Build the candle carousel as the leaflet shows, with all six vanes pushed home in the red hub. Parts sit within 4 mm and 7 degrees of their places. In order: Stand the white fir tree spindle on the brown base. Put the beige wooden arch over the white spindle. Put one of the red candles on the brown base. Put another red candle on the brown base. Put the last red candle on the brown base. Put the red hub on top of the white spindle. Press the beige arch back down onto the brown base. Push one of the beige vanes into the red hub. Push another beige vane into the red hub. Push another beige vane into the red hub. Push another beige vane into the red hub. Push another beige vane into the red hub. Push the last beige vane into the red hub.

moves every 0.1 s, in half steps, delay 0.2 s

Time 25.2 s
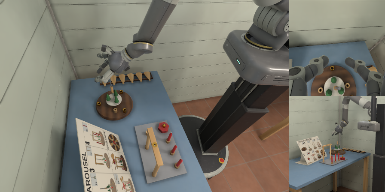C549 R451624394424565499496497600037t500469676i530621660m500530678r470622659e544494372

R555456444504484489500
R565466428504478486500
R567474421503476485500i500503497
R567484418501478486500
R568492416503480487500i500503497e542468488
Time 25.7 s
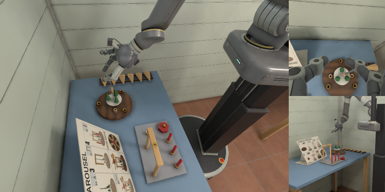C549 R465612380430571491482495598037t500469676i530620661m500530678r470622659e557478372

R568498416501480489500i500503497e537476479
R568502416498482491500i500503497
R572510420498484494500i500503497
R574516423497486497500
R575524428497488497500i500505496
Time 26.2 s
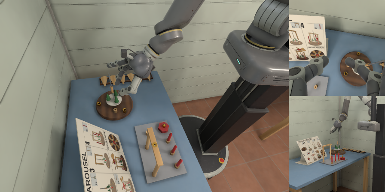C549 R484611357440577480464497593037t500469676i530617664m500530678r470622659e568469368

R578530431497490500500
R578540438496490501500i500505496e508522441
R579548445495492504500i500505496
R578560456495494507500i500504496
R575568469494496508500
